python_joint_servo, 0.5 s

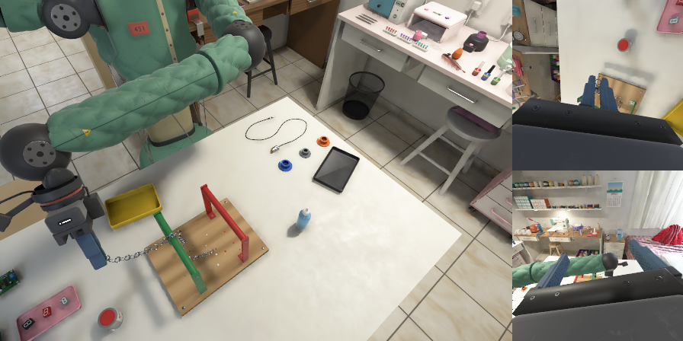R joints 10 107 28 137 58 -43 -123, 595 -339 1370, 97 23 -7, 24 -95 21, 110. L joints 96 -9 -86 63 61 -83 164, 915 -347 1019, 56 -2 -83, -83 -3 -56, 10. Torso joints 543. Camera 1198 -200 1523, -50 32 -80, 50 86 3
right.servo_j([0.166, 1.868, 0.492, 2.389, 1.012, -0.747, -2.153])
right.gripper.move(0.110)
left.servo_j([1.670, -0.151, -1.496, 1.092, 1.065, -1.448, 2.856])
left.gripper.move(0.010)
torso.move(0.543)

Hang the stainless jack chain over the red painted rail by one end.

right.servo_j([0.167, 1.868, 0.492, 2.389, 1.013, -0.747, -2.153])
left.servo_j([1.565, -0.126, -1.601, 1.152, 0.963, -1.366, 2.926])
left.gripper.move(0.000)
